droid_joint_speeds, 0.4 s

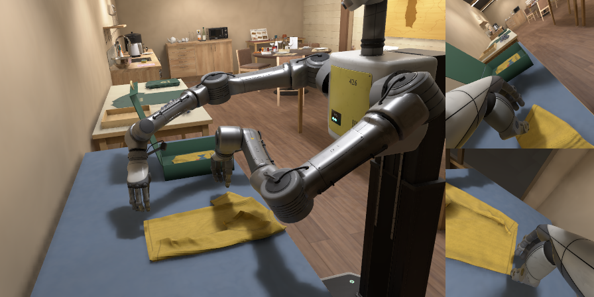R joints 79 35 -84 54 127 -53 -60, 774 -124 78, 0 0 -100, 18 98 0, 27, tips 15 29 134, 25 73 136, 6 73 135, -11 73 131. L joints 59 15 -70 105 53 -63 13, 483 -198 78, 0 0 -100, -11 99 0, 32, tips 15 -27 134, 25 -75 135, 6 -75 135, -11 -75 131. Torso joints 733. Base. Camera 714 928 649, -19 -91 -36, -97 22 -7

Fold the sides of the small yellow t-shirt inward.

[-0.01, -0.02, 0.01, -0.02, -0.01, 0.00, -0.03, 0.74, 0.000, 0.000, 0.000, 0.000, 0.000, 0.000, 0.000, 0.000, 0.000, 0.000, 0.000, 0.000, 0.04, -0.13, -0.03, -0.15, 0.00, 0.03, -0.03, 0.70, 0.000, 0.000, 0.000, 0.000, 0.000, 0.000, 0.000, 0.000, 0.000, 0.000, 0.000, 0.000, 0.000, 0.000, 0.000, 0.000]
